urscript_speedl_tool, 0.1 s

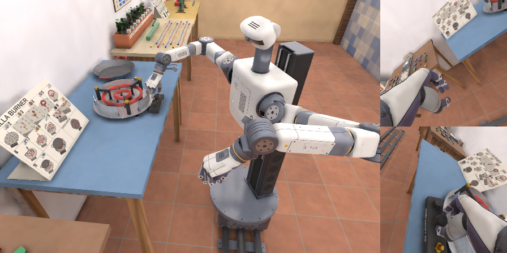R -205 755 1218, 0 100 0, -58 0 -81, 14, tips 15 26 124, 15 67 125, 7 45 63, -10 43 55, -22 42 50. L 72 596 479, -1 100 1, 100 1 -4, 16, tips 15 -31 124, 24 -62 125, 6 -62 125, -10 -40 66, -21 -39 59. Base. Camera 819, 0 63 78, 100 1 0

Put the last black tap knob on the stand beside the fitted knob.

speedl(in_tool([0.002, 0.001, 0.021, 0.00, 0.00, 0.00]), a=5) # right
rq_move(255) # right
set_thumb([0.000, 0.000, 0.000]) # right
set_index([0.000, 0.000, 0.000]) # right
set_middle([0.000, 0.000, 0.000]) # right
set_ring([0.000, 0.000, 0.000]) # right
set_little([0.000, 0.000, 0.000]) # right
speedl(in_tool([0.000, 0.000, 0.000, 0.00, 0.00, 0.00]), a=5) # left
rq_move(213) # left
set_thumb([0.000, 0.000, 0.000]) # left
set_index([0.000, 0.000, 0.000]) # left
set_middle([0.000, 0.000, 0.000]) # left
set_ring([0.000, 0.000, 0.000]) # left
set_little([0.000, 0.000, 0.000]) # left
set_base([0.000, 0.000, 0.00])
